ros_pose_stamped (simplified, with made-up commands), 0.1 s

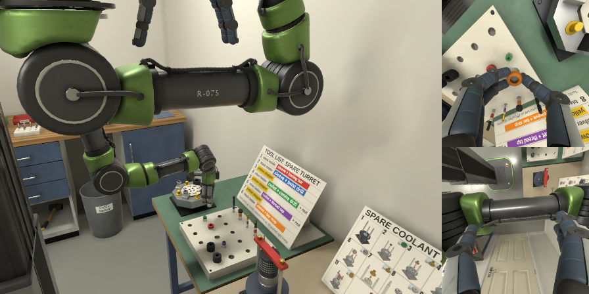R 258 -223 1616, 0 0 -100, 100 0 0, 126, tips 0 -75 146, 12 74 147, -12 74 147. L 521 304 935, -1 -2 -100, 63 77 -2, 18, tips 0 18 146, 12 -16 147, -12 -17 147. Base. Camera 85 -691 1639, 41 83 -39, 90 -44 0
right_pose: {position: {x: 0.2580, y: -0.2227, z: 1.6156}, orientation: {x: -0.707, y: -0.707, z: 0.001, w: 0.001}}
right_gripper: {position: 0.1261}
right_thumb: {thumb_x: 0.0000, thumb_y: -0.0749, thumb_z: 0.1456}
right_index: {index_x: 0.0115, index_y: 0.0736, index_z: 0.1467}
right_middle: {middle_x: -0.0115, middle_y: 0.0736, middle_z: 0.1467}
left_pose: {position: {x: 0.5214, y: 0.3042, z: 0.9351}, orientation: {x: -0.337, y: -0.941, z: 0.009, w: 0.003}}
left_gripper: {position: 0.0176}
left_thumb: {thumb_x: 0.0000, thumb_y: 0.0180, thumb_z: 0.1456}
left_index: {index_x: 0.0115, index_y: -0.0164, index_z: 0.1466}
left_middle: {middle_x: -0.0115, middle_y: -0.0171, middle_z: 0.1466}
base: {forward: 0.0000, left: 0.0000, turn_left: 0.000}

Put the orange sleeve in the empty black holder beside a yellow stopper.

right_pose: {position: {x: 0.2579, y: -0.2228, z: 1.6156}, orientation: {x: -0.707, y: -0.707, z: 0.000, w: 0.000}}
left_pose: {position: {x: 0.5315, y: 0.3722, z: 0.9453}, orientation: {x: -0.337, y: -0.941, z: 0.008, w: 0.003}}
left_gripper: {position: 0.0032}
left_thumb: {thumb_x: 0.0000, thumb_y: 0.0110, thumb_z: 0.1433}
left_index: {index_x: 0.0115, index_y: -0.0098, index_z: 0.1442}
left_middle: {middle_x: -0.0115, middle_y: -0.0122, middle_z: 0.1451}
